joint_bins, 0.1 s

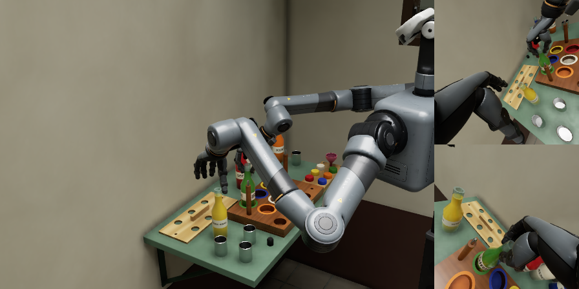R joints 78 7 -63 68 -134 65 -136, 535 246 177, 3 2 -100, 85 53 3, 16, tips 17 32 123, 25 65 124, 6 64 124, -13 42 56. L joints -20 56 42 126 76 -86 -5, 414 483 268, 0 1 -100, -97 23 1, 96, tips 17 13 122, 29 -106 123, 6 -107 125, -18 -107 121. Torso joints 707. Base. Camera -596 1237 960, 73 -55 -41, -62 -78 -5

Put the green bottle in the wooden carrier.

128 128 128 128 128 128 128 45 128 127 128 128 129 128 128 129 128 128 128 128 128 128 128 128 128 128 128 255 128 128 128 128 128 128 128 128 128 128 128 128 128 128 128 128
